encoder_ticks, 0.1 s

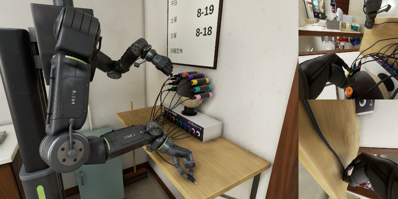R joints -20 20 -13 108 -40 -63 22, 380 -327 11, -3 -68 -73, 100 -4 0, 2, tips 13 29 104, 14 50 105, 5 37 60, -8 34 53, -17 33 48. L joints 52 26 -56 124 37 -73 -26, 504 -7 317, 69 2 -73, -3 100 0, 11, tips 12 -23 105, 13 -57 105, 5 -37 62, -8 -34 55, -18 -33 49. Torso joints 881. Base. Camera 43 -704 444, 43 86 -29, 89 -45 -2
1821,2270,1903,3280,1597,1328,2294,2,13,29,104,14,50,105,5,37,60,-8,34,53,-17,33,48,2641,2345,1407,3459,2465,1220,1755,11,12,-23,105,13,-57,105,5,-37,62,-8,-34,55,-18,-33,49,881,0,0,2048

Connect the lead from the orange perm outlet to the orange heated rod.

1813,2282,1908,3311,1622,1320,2272,0,14,37,101,14,41,102,5,37,57,-8,34,51,-17,33,46,2563,2470,1439,3564,2449,1236,1781,11,13,-23,105,13,-56,105,5,-36,62,-8,-34,56,-18,-33,49,881,0,0,2048
